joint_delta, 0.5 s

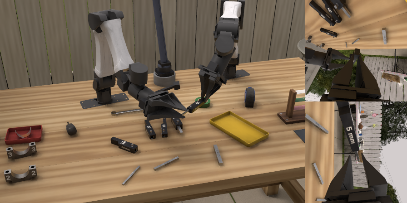R joints 9 6 139 -46 77 81, 507 -151 157, 92 36 -16, 10 17 98, 27. L joints 35 35 58 52 69 -10, 455 -44 157, 24 -61 -75, 81 55 -18, 10. Camera 1518 -643 840, -81 31 -50, 37 93 -2

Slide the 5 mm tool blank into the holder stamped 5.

R488474518531480461516 L500500499502509506490
